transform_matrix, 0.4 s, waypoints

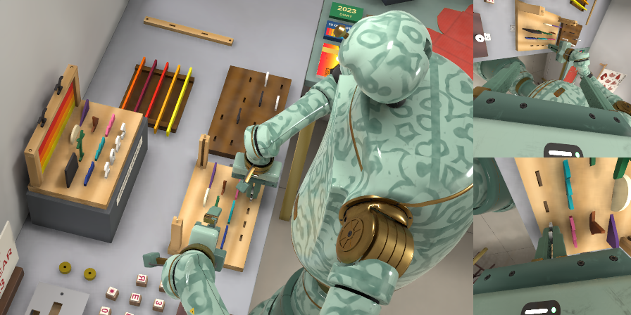R 237 -179 26, 0 -1 -100, 100 -9 0, 5. L 313 140 298, -9 -77 -64, -7 -63 77, 110. Base. Camera 269 944 1628, 1 -61 -80, -99 -13 9
right matrix: 0.093 0.996 0.002 0.237 0.996 -0.093 -0.010 -0.179 -0.010 0.003 -1.000 0.026; gripper: 0.005
left matrix: 0.993 -0.073 -0.089 0.313 -0.115 -0.633 -0.765 0.140 0.000 0.770 -0.638 0.298; gripper: 0.110
base: 0.000 0.000 0.000

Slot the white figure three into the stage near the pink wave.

right matrix: 0.093 0.996 0.002 0.238 0.996 -0.093 -0.009 -0.179 -0.009 0.003 -1.000 0.024; gripper: 0.000
left matrix: 0.993 -0.073 -0.089 0.314 -0.115 -0.634 -0.765 0.140 -0.001 0.770 -0.638 0.298
